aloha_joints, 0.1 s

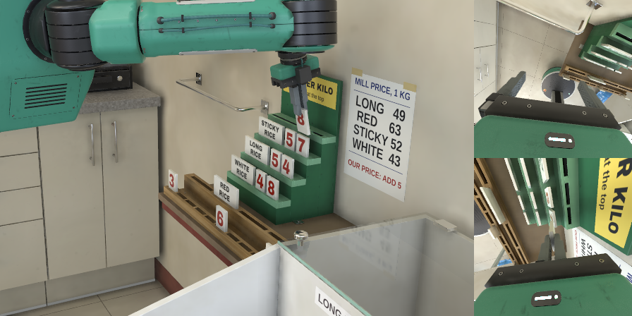R joints 96 41 -101 97 -99 78 -23, 659 -216 285, 21 -4 -98, 96 -17 22, 7. L joints 93 38 -79 91 -88 102 -127, 636 201 400, 0 0 -100, 0 -100 0, 110. Torso joints 751. Base. Camera -446 -1345 675, 60 74 -31, 78 -62 2
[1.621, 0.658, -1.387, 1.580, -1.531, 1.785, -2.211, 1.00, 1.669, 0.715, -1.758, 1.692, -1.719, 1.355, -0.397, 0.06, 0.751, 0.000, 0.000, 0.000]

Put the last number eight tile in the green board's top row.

[1.621, 0.659, -1.387, 1.583, -1.531, 1.784, -2.209, 1.00, 1.663, 0.653, -1.751, 1.581, -1.706, 1.345, -0.445, 0.06, 0.752, 0.000, 0.000, 0.000]
